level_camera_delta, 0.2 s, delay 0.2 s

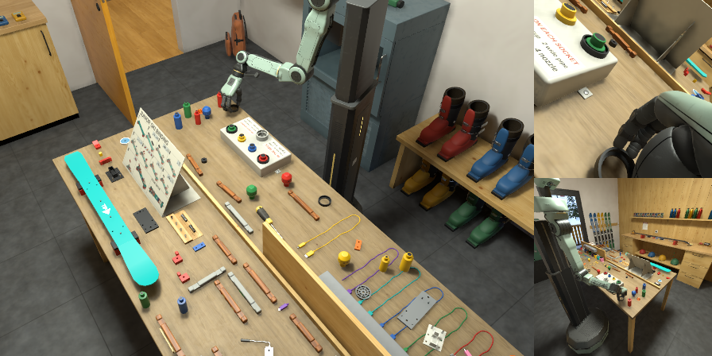R -183 1433 1969, 0 100 0, -64 0 -77, 52, tips 20 17 149, 31 88 150, 8 88 150, -13 50 70. Base. Camera 2298, 0 71 71, 100 0 0

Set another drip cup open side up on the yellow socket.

R501438441500500500485t501509499i499495499m500496499r500501497 B500500500
